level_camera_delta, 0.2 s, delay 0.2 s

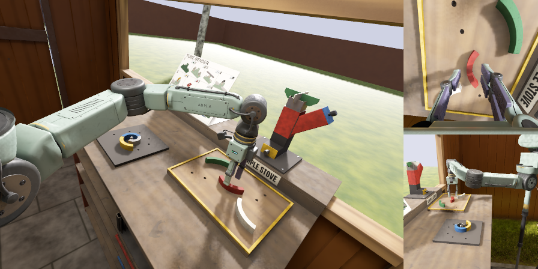R 174 418 473, 1 100 1, 61 -1 79, 44. Base. Camera 494, 9 50 86, 99 -17 0

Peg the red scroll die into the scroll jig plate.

R499529499499500501487 B500500500
